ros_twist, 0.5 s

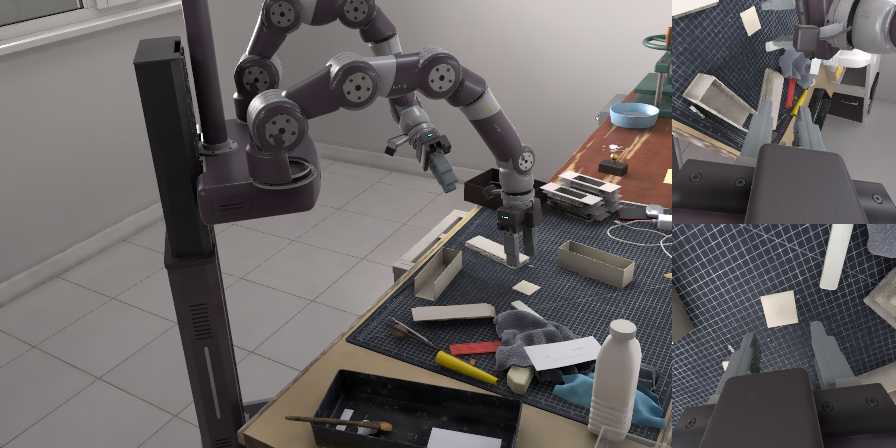R 565 -198 81, 6 -12 -99, -86 -51 1, 54. L 450 -52 212, 21 -79 -58, -12 -61 79, 25. Camera -41 -1444 858, 14 88 -45, 98 -19 -7

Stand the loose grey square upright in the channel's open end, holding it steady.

right_twist: {linear: {x: 0.025, y: -0.030, z: -0.057}, angular: {x: 0.00, y: -0.02, z: 0.00}}
right_gripper: {position: 0.054}
left_twist: {linear: {x: 0.000, y: 0.000, z: 0.000}, angular: {x: 0.00, y: 0.00, z: 0.00}}
left_gripper: {position: 0.025}
